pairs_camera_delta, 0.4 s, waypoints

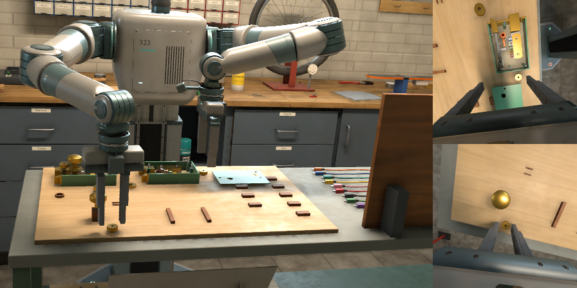R -238 168 1329, -7 96 28, 94 -3 35, 36. L -29 33 1686, -8 96 28, -24 -29 93, 122. Base. Camera 1481, 7 -96 -28

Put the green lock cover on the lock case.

R: position x=+0 y=+0 z=+0 | L: position x=+97 y=+25 z=+32 rotation rx=+0.3 ry=+0.1 rz=-0.3 | base forward=+0 left=+0 turn_left=+0.0
